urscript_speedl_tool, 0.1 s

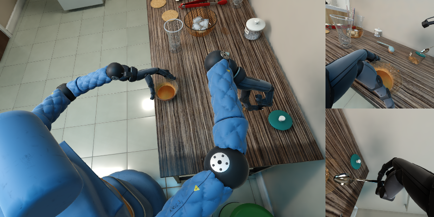R 248 580 265, 22 74 -63, 98 -18 12, 0, tips 17 35 107, 24 51 109, 6 44 65, -13 42 58. L -82 693 453, 59 64 -49, -64 1 -77, 96, tips 18 29 111, 29 -106 123, 6 -105 125, -17 -101 121. Camera 741, -11 89 44, 99 13 0

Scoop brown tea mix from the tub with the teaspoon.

speedl(in_tool([0.000, 0.000, 0.000, 0.00, 0.00, 0.00]), a=5) # right
rq_move(255) # right
set_thumb([0.000, 0.000, 0.000]) # right
set_index([0.000, 0.000, 0.000]) # right
set_middle([0.000, 0.000, 0.000]) # right
set_ring([0.000, 0.000, 0.000]) # right
speedl(in_tool([0.000, 0.000, 0.000, 0.00, 0.00, 0.00]), a=5) # left
rq_move(0) # left
set_thumb([0.000, 0.000, 0.000]) # left
set_index([0.000, 0.000, 0.000]) # left
set_middle([0.000, 0.000, 0.000]) # left
set_ring([0.000, 0.000, 0.000]) # left
